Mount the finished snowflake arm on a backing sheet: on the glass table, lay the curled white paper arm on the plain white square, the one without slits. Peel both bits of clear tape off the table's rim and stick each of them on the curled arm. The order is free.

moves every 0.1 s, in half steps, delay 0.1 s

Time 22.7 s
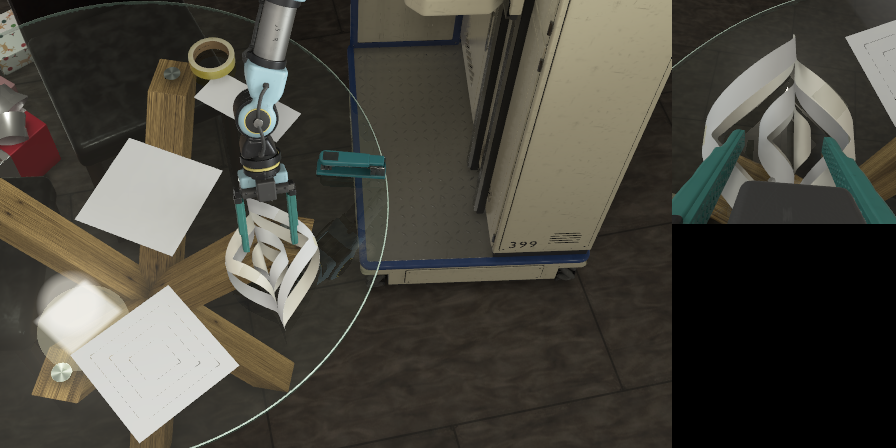C558 R462858459506586450403493476075e484737543

R504536480
R504530482
R502524486500500500500
R500512494
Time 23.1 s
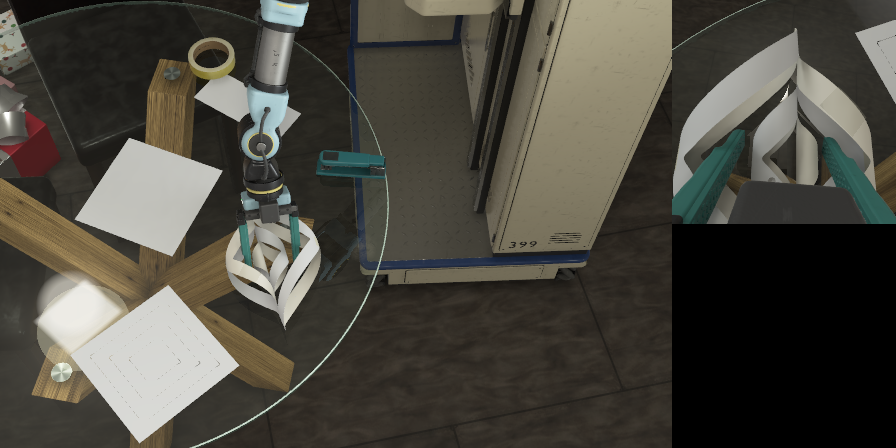C558 R462866454506586450403492476075e483743538

R500502498
hold
R500498500500500500490
R500498502500500500490
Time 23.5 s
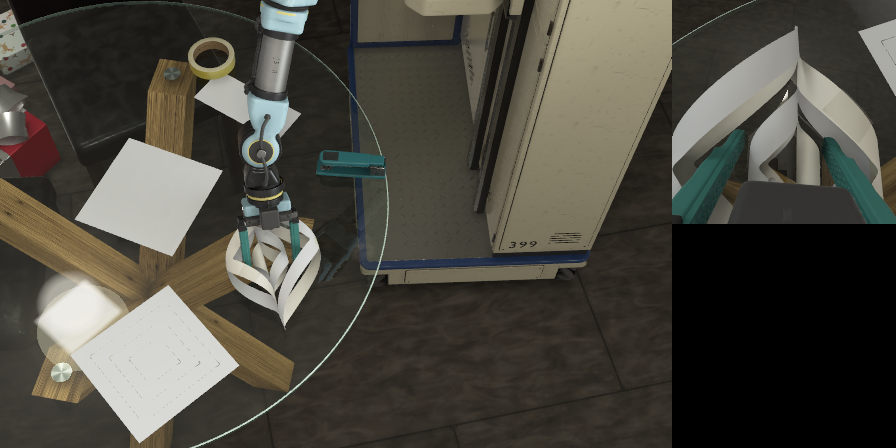C558 R462867453506586450403492476073e483744538

R502498502500500500490
R502498500500500500475
R500498500
hold
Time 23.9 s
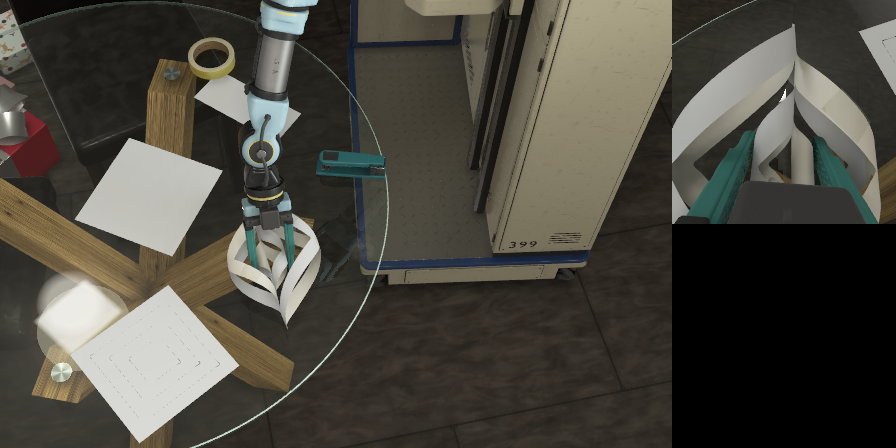C558 R462867453506586450403493476049e483744538

hold
R502498500500500500497
hold
hold
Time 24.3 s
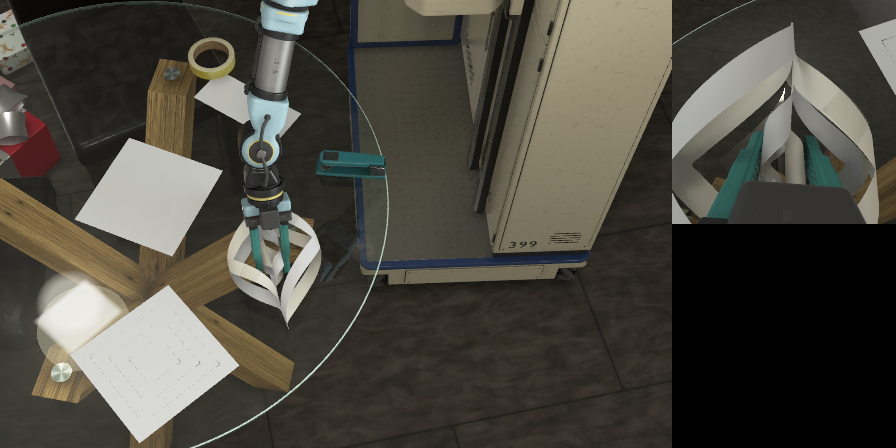C558 R462867453506586450403493476037e483744538

R500498502
hold
hold
R500498500500500500503
hold
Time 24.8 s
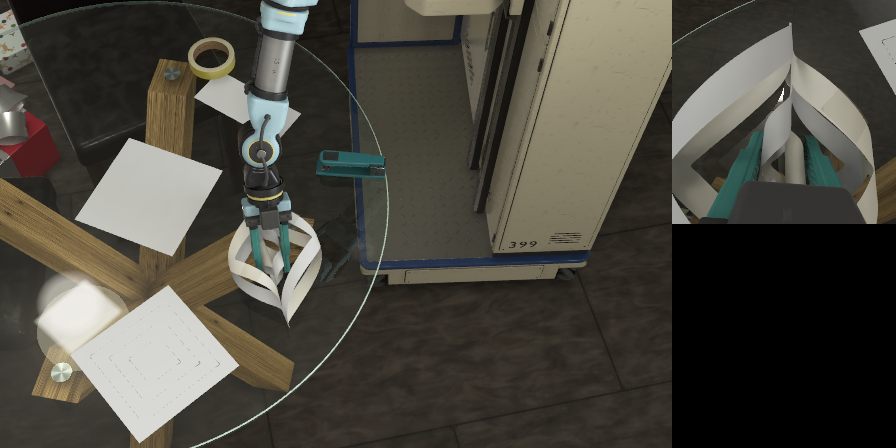C558 R462867453506586450403493476039e483744538

R500498500500500500497
hold
hold
R502498502
